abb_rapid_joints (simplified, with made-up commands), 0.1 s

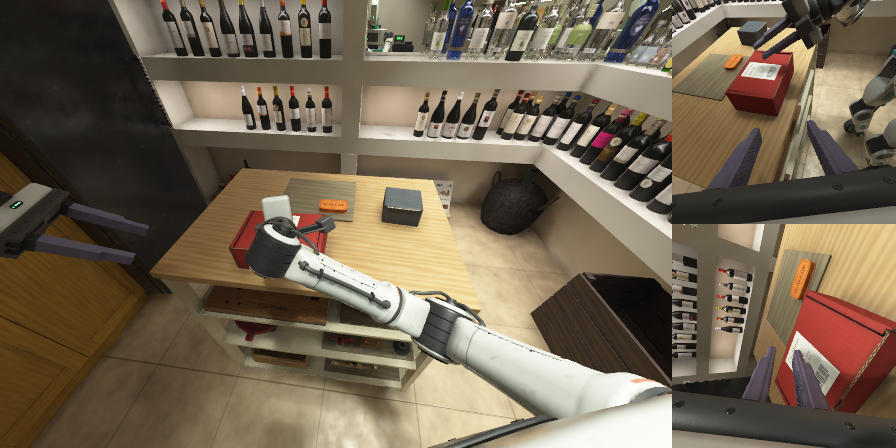R joints 41 1 -54 99 -19 -91 -36, 603 -4 140, 88 -8 -47, -47 1 -88, 26. L joints 67 49 -44 55 -68 99 -81, 552 302 173, 2 -77 -64, -100 -3 0, 70. Torso joints 387. Base. Head -14 42. Camera 151 -20 503, 72 -18 -67, -24 -97 0
T_ROB_R: MoveAbsJ [41.5,0.6,-54.3,99.5,-18.5,-90.5,-35.8], v10, fine, tool0;
T_ROB_R: g_MoveTo 26.4;
T_ROB_L: MoveAbsJ [66.9,49.0,-44.3,55.1,-67.7,99.4,-80.8], v10, fine, tool0;
T_ROB_L: g_MoveTo 70.1;
Set_torso [387.4];
Set_base [0.0,0.0,0.0];
Set_head [-13.9,42.0];

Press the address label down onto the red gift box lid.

T_ROB_R: MoveAbsJ [41.5,7.4,-52.9,109.4,-11.5,-91.7,-42.3], v400, fine, tool0;
T_ROB_R: g_MoveTo 66.4;
